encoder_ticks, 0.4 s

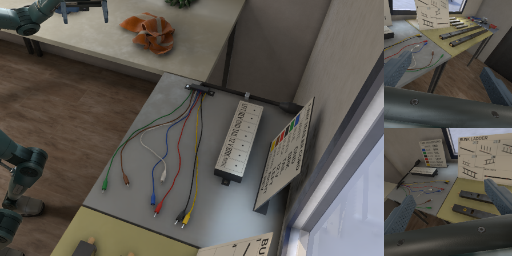R joints 8 65 58 116 -86 90 3, 369 -453 433, 89 30 -34, 28 -96 -9, 110. L joints 30 44 11 96 -67 88 -41, 476 286 298, 31 -93 -21, -93 -34 10, 110. Torso joints 342. Base. Camera 846 -638 919, -1 64 -77, 100 7 4
2142,2783,2712,3370,1072,3068,2087,110,2390,2544,2169,3136,1286,3050,1584,110,342,0,0,2048

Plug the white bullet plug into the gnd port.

2141,2785,2707,3369,1070,3063,2087,110,2393,2543,2165,3129,1285,3051,1581,110,342,7,2,2040
